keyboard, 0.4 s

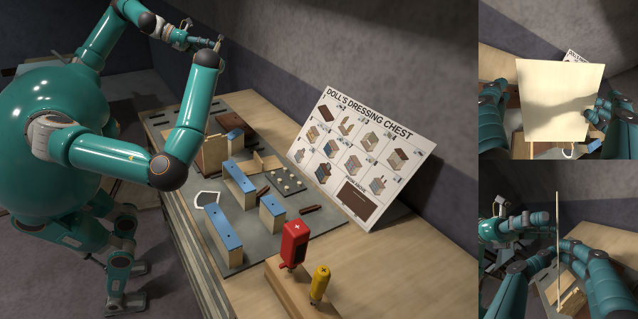R -91 333 983, -3 31 95, 90 42 -10, 0, tips 0 -8 145, 12 7 146, -12 6 146. L -98 335 1061, 90 42 -12, 18 -62 -77, 126, tips 0 84 140, 12 -82 141, -12 -83 142. Base. Camera 689, 0 60 80, 100 0 0

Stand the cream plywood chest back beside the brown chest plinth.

L> a19 r8 w2
